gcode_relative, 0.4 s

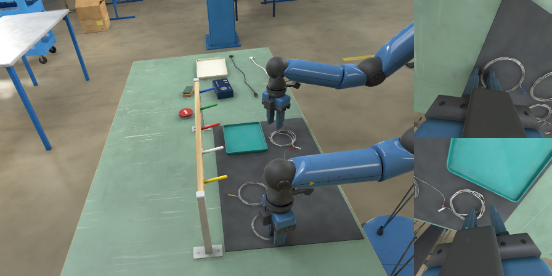R 651 -175 906, 0 0 -100, 68 -73 0, 34. L 683 303 865, 0 0 -100, 35 -94 0, 22. Camera 755 860 1614, 12 -80 -59, -99 -8 -9

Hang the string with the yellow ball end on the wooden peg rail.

T1 G91 G1 X0.0 Y0.1 Z0.0
T2 G91 G1 X-0.6 Y0.4 Z0.0 A0.0 B0.0 C0.0 S3.2
